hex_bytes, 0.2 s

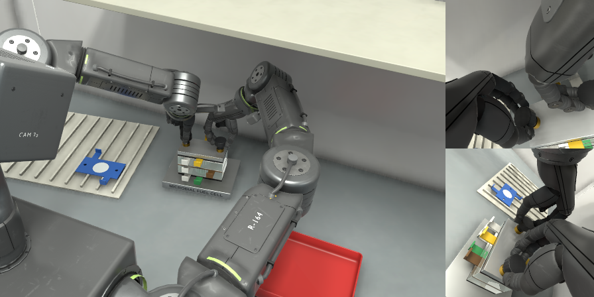R 21 652 854, -1 100 0, -94 -1 35, 21, tips 14 22 105, 20 56 105, 5 56 105, -9 35 48, -18 35 43. L -61 651 873, 0 100 1, 13 1 -99, 21, tips 10 -22 104, 20 -55 105, 5 -55 105, -9 -36 47, -18 -35 43. Base. Camera 1575, 2 62 78, 100 -4 0

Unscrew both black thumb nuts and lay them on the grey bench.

8017F6805803802A3BBAF81978981A80083280D80083380D8008008008008008007F47FA8007F37F6A3ABD17CD87681A80C7CB80D8007BF80E810802802800800800800800800
